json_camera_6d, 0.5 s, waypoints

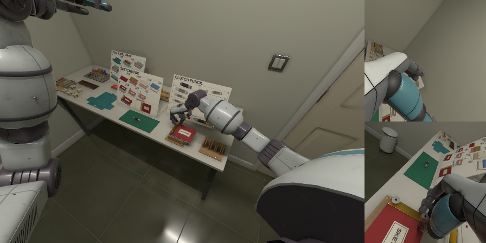R -29 6 924, 1 70 71, -89 -33 33, 9, tips 21 44 152, 33 74 154, 8 72 153. L -276 -356 423, 59 -33 74, 79 41 -45, 119, tips 21 14 152, 30 -130 154, 6 -130 154. Base. Head -22 46. Camera 749, 0 -69 -72
{"right": {"position": [-0.029, 0.006, 0.924], "rotation": [-0.465, 0.635, -0.617, -0.885, -0.326, 0.331], "gripper": 0.009, "thumb": [0.021, 0.044, 0.152], "index": [0.033, 0.074, 0.154], "middle": [0.008, 0.072, 0.153]}, "left": {"position": [-0.276, -0.356, 0.423], "rotation": [0.152, -0.852, -0.501, 0.793, 0.407, -0.452], "gripper": 0.119, "thumb": [0.021, 0.014, 0.152], "index": [0.030, -0.130, 0.154], "middle": [0.006, -0.130, 0.154]}, "base": [0.000, 0.000, 0.000], "head": [-0.386, 0.803]}

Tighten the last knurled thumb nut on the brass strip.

{"right": {"position": [-0.032, 0.007, 0.923], "rotation": [-0.988, 0.112, -0.103, -0.152, -0.709, 0.689], "gripper": 0.000, "thumb": [0.023, 0.054, 0.149], "index": [0.032, 0.067, 0.152], "middle": [0.008, 0.066, 0.151]}, "left": {"position": [-0.277, -0.356, 0.423], "rotation": [0.152, -0.852, -0.501, 0.794, 0.407, -0.452], "gripper": 0.119, "thumb": [0.021, 0.013, 0.152], "index": [0.030, -0.130, 0.154], "middle": [0.006, -0.130, 0.154]}, "base": [0.000, 0.000, 0.000], "head": [-0.388, 0.803]}
